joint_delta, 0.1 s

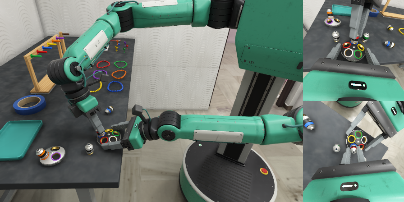R joints 79 62 -92 77 -72 79 -152, 603 -454 47, -12 32 -94, 31 91 27, 21. L joints 54 -19 -81 51 -127 17 -2, 589 -415 16, 32 -86 -40, -94 -35 0, 79. Torso joints 609. Camera 924 -87 471, -73 -39 -56, -50 87 4

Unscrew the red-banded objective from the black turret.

R500499501497502503496492 L500501502503496502503490
